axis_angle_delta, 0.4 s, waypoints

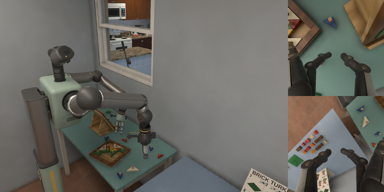R 299 -542 344, 0 -1 -100, 50 87 -1, 24, tips 0 -21 145, 23 103 129, 0 20 147, -23 103 129. L 503 121 81, -25 4 -97, 49 87 -9, 23, tips 0 22 145, 23 -101 130, 0 -19 147, -23 -103 129. Base. Camera -247 -1268 1091, 54 73 -41, 80 -59 1

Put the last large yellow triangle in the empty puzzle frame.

right position: 0.0 0.0 0.0; gripper: 2.4; thumb: 0.0 0.0 0.0; index: 0.0 0.0 0.0; middle: 0.0 0.0 0.0; ring: 0.0 0.0 0.0
left position: 9.2 11.7 0.0; rotation: -0.23 -0.62 0.75 11.7; gripper: 2.4; thumb: 0.0 0.0 0.1; index: 0.0 -0.2 -0.1; middle: 0.0 0.0 0.0; ring: 0.0 0.0 0.0
base: 0.0 0.0 0.0
